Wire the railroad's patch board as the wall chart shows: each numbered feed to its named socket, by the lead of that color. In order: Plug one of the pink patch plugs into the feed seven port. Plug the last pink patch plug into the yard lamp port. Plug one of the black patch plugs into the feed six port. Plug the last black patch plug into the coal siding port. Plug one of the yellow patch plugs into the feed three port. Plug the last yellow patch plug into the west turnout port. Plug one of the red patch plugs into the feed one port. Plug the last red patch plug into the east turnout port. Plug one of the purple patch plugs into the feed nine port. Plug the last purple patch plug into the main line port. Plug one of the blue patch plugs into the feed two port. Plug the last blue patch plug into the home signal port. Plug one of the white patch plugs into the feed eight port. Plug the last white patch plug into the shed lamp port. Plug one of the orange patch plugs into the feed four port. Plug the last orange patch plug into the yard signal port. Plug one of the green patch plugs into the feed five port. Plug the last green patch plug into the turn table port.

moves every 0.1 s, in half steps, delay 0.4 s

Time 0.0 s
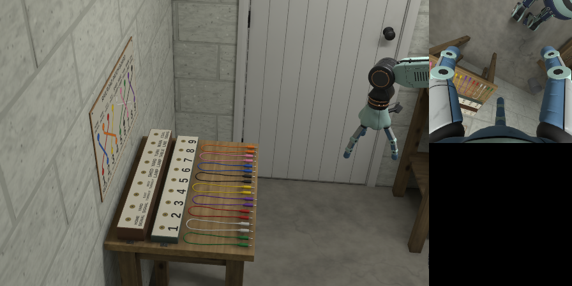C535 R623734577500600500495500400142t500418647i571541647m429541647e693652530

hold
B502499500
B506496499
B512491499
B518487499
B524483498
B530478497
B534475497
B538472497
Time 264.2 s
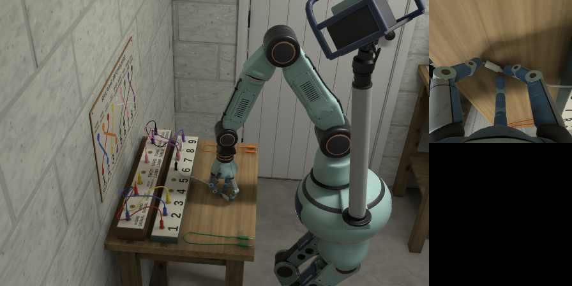C535 R515807611499600502439498579034t500455647i513508646m487508647e553667611

Rt500501500
Rt500501501m503498500
Ri497498500m504498499
Ri497498500m504497499
Rt500501500i496498499m504497498
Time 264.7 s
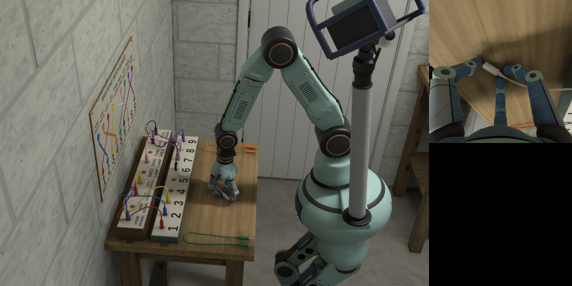C535 R515808611500600501439499579034t500455646i512508647m487507647e552668611

Ri496498499m503498499
Rt500500499i496498498
Ri495496498
Ri495496497
Ri495496497
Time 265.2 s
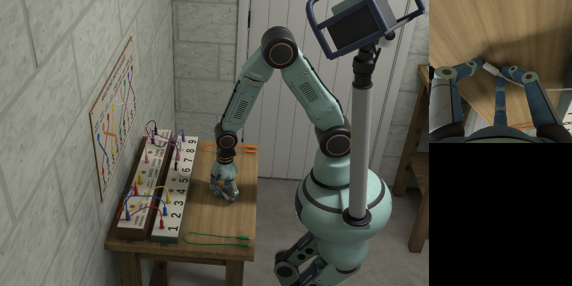C535 R515808611500600501439499579026t500455647i509505647m492504646e552668611

Ri499499499
Rt500501500i500501500
R500502500499500499500t500502501
R500502503487500490500
R499502504474500481500t500502501
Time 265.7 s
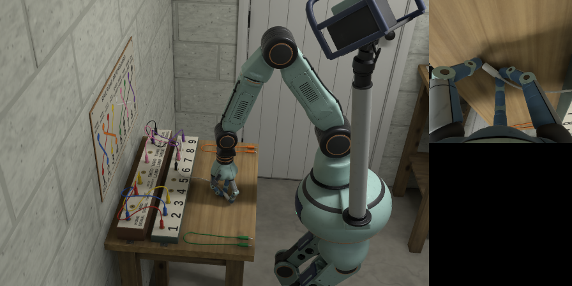C535 R515808611500600501439499579022t500455646i505502645m493503646e552668611

R496500504466500475500
R497498503464500474500t500499500
R499500501466500475500t500498500i499500500m502500499
R499500501467498474500
R497500503467500474500
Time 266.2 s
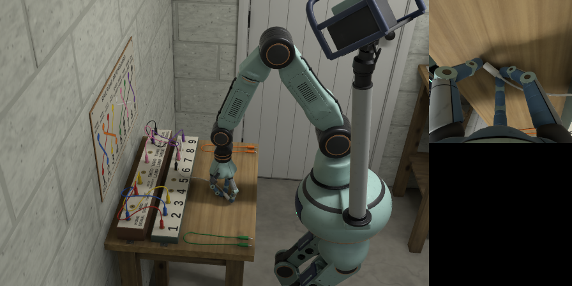C535 R515809611505600495439507579023t500456647i506503646m493503646e550669614

R497502503467500474500
R500502503466500472500
R500502503468500475500
R499500501481500485500
R500500500
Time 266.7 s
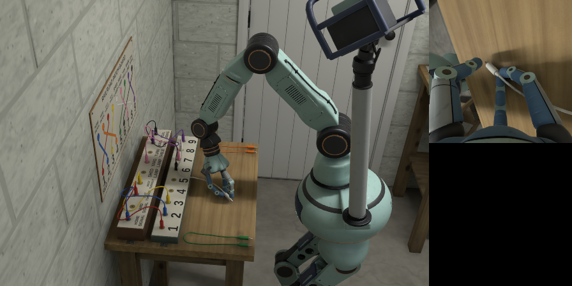C535 R515808611528589464445545570022t500456647i506503646m494503645e540679624

hold
hold
hold
hold
Rt500508500
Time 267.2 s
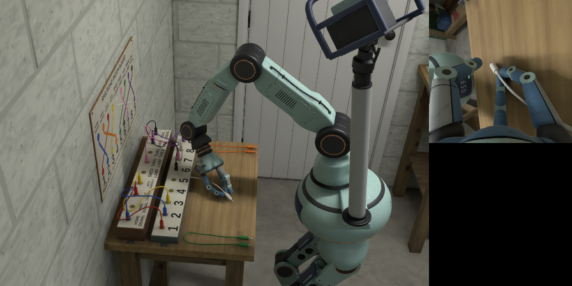C535 R515807611543571444457571556023t500455647i506503646m495503645e532690630

Rt500503502
Rt500503502
Rt500503502
Rt500504502
hold
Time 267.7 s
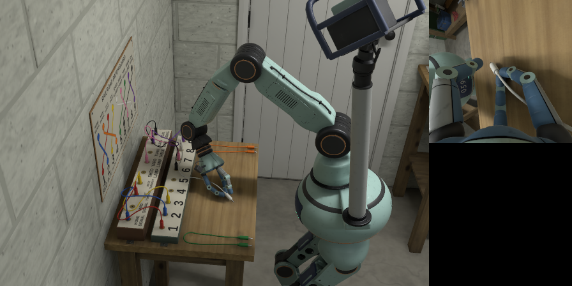C535 R515808611543571444457570556020t500459647i506503646m495503645e532690630

Rt500505501
Rt500506500
Rt500507500
Rt500507499
Rt500507499
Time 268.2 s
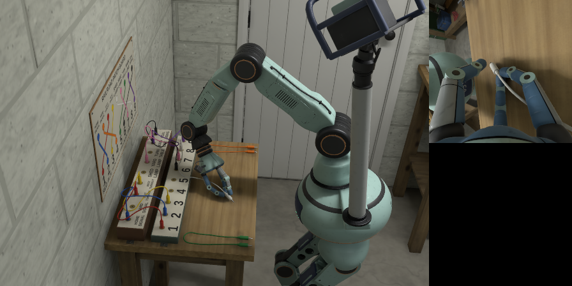C535 R515808611543571444457570556017t500463650i506503646m495503645e532690630

Rt500507499
Rt500507499
R500496500t500507499
R500490500t500507499
R500480500t500507499
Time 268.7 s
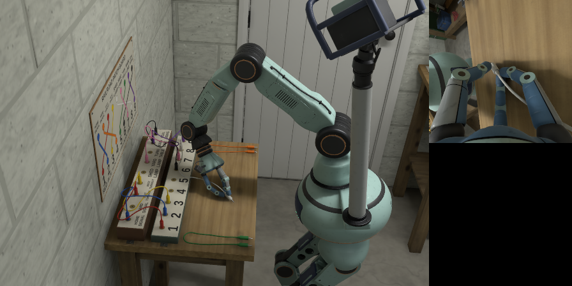C535 R515808611543571444457570556010t500474650i506503646m495503645e532690630

R500472500t500507499i499499499m500499500
R500468500t500508498m500497500
R500468500t500510496m500496499
R500472500t500512495i500497499m500494499
R500478500499500499500t500512494i500496498m501493498
